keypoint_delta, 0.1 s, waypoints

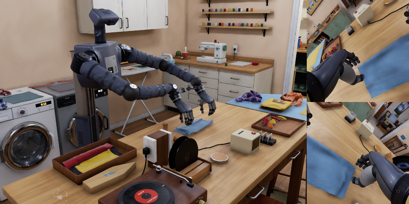R 189 656 1665, -1 100 1, 74 1 -67, 40, tips 15 19 124, 21 74 126, 4 75 125, -12 75 122, -27 77 109. L 341 657 1827, -1 100 0, -72 -1 70, 40, tips 14 -20 124, 21 -75 125, 4 -74 125, -13 -75 121, -28 -77 109. Base. Camera 734, -1 30 95, 100 2 0

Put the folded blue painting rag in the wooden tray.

R505500495500500503504499495t500500500i500500500m500499500r500500500l500500500 L504499497504501496498500503t500499500i500500500m500500500r500500500l500500500
